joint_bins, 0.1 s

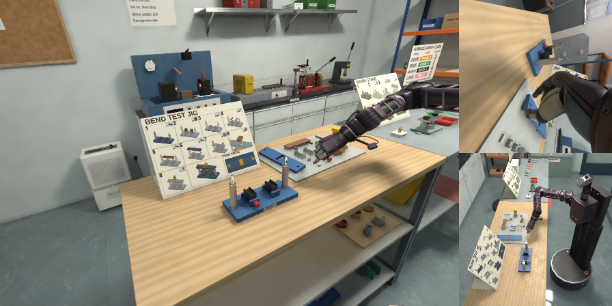R joints 76 63 -92 123 38 -48 10, 503 -175 76, 46 -28 -84, 53 85 1, 15, tips 13 20 104, 13 59 105, 5 36 62, -8 34 55, -18 33 50. Torso joints 656. Base. Camera 427 623 472, 46 -78 -43, -87 -48 -6

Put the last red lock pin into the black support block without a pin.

128 141 126 125 137 140 113 47 128 128 128 128 128 128 128 128 128 128 128 128 128 128 128 128 128 128 128
